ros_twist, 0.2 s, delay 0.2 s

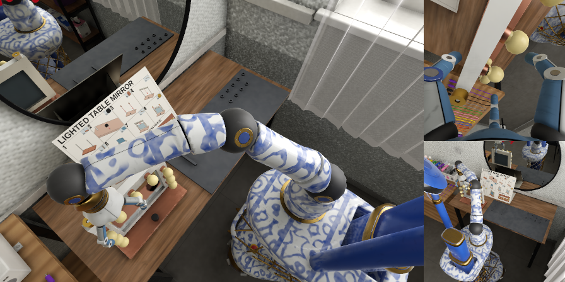R 462 409 250, 0 0 -100, -100 0 0, 119, tips 0 -70 146, 57 33 146, -57 33 146. Base. Camera 171 378 905, 30 -41 -86, -80 -60 0

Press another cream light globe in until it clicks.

twist: {linear: {x: 0.000, y: 0.000, z: 0.000}, angular: {x: 0.00, y: 0.00, z: 0.00}}
gripper: {position: 0.084}
thumb: {thumb_x: 0.000, thumb_y: 0.008, thumb_z: 0.000}
index: {index_x: -0.037, index_y: -0.020, index_z: 0.000}
middle: {middle_x: 0.037, middle_y: -0.020, middle_z: 0.000}
cmd_vel: {linear: {x: 0.000, y: 0.000}, angular: {z: 0.00}}
